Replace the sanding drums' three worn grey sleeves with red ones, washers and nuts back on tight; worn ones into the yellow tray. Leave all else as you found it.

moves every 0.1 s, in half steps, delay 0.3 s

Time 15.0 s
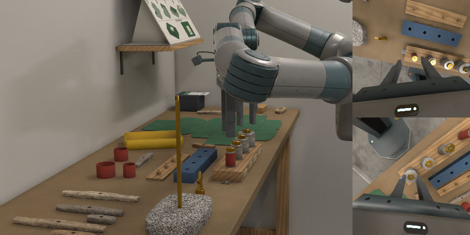C511 R554601712500600500411500454037e565513794 L535594649500600500492500600067e541543567

hold
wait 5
R504510502500500500496
R504522502
R504530502
R504530502
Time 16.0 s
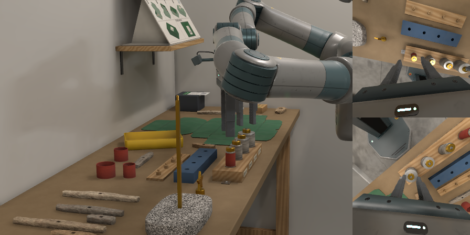C511 R554601712500600500411500454037e565513794 L535594650500600500492500600067e541543567

R504528500
R504524500
hold
R502508502
hold
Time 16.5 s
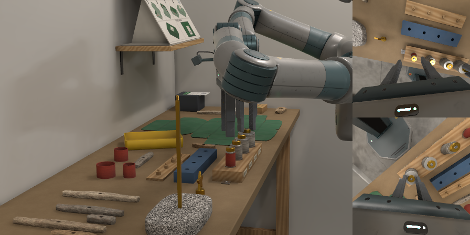C511 R554606712501600500411500454033e564516793 L535594650500600500492500600067e541543567

hold
R502500502500500500500
R502498502500500500467
R502496502
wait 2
R502496502500498500500
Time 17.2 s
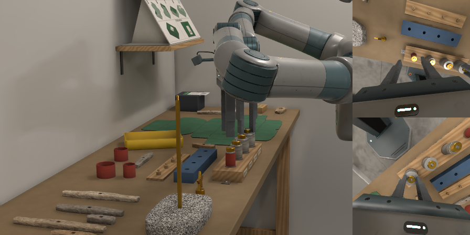C511 R554607712500600500411500454024e563517793 L535594650500600500492500600067e541543567

R502496502500480500500
R502496502500460500500
R502496502500438500500e496514502
R502496502500420500500
R502496502500394500500
R502496502500368500500
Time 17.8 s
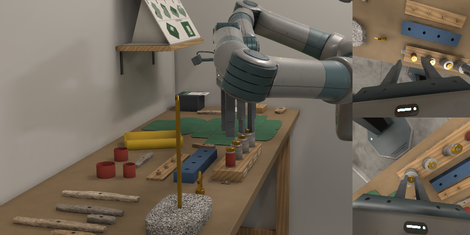C511 R554607712500600500415500447024e563517794 L535594650500600500492500600067e541543567

R502496502500354500500
R502496502500346502500e490540508
R502496502500342500500
R502496502500340500500
R502496502500340500500
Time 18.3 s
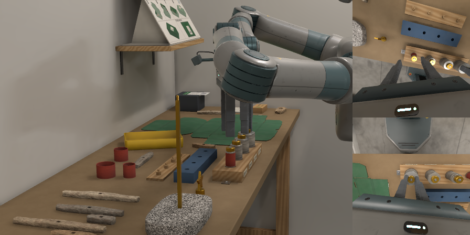C511 R554607712500600500468500405024e562523795 L535594650500600500492500600067e541543567

R502496502500340500500e492536506
R502496502500340500500
R502496502500340500500
R504496502500340500500
R504496502500340500500
